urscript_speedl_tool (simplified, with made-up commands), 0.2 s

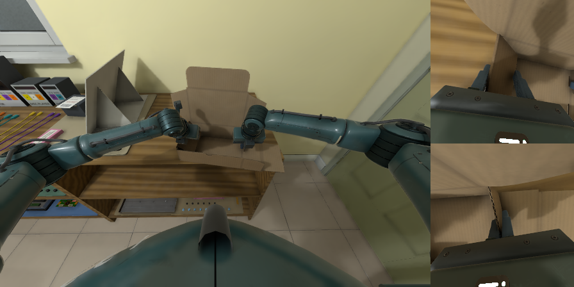R 122 444 431, 0 94 35, 100 0 0, 2. L -105 405 452, 10 78 61, 99 0 -15, 50. Base. Head 0 45. Camera 1262, 0 71 71, 100 0 0

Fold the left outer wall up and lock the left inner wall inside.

right: speedl(in_tool([0.000, 0.000, 0.000, 0.00, 0.00, 0.00]), a=5)
right: rq_move(254)
left: speedl(in_tool([-0.024, -0.003, -0.036, 0.00, -0.70, 0.01]), a=5)
left: rq_move(140)
set_base([0.000, 0.000, 0.00])
set_head([0.00, 0.00])
